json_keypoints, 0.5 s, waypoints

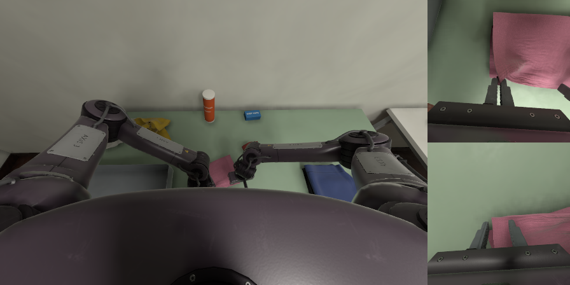R 290 -125 32, 0 0 -100, -23 97 0, 38. L 227 50 69, -1 0 -100, 46 -89 0, 5. Base. Head 0 62. Camera 119 -1 782, 47 0 -88, 0 -100 0
{"right": {"points": [290.1, -125.0, 151.6, 296.6, -152.8, 31.6, 283.3, -96.5, 31.7]}, "left": {"points": [227.8, 49.9, 189.2, 232.8, 38.4, 69.3, 221.3, 60.6, 69.2]}, "base": [0.0, 0.0, 0.000], "head": [0.001, 1.082]}

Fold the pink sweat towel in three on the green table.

{"right": {"points": [289.4, -125.1, 139.3, 295.8, -152.9, 19.2, 283.0, -96.5, 19.4]}, "left": {"points": [227.8, 49.9, 189.1, 233.3, 37.6, 69.2, 220.8, 61.5, 69.1]}, "base": [0.0, 0.2, 0.000]}
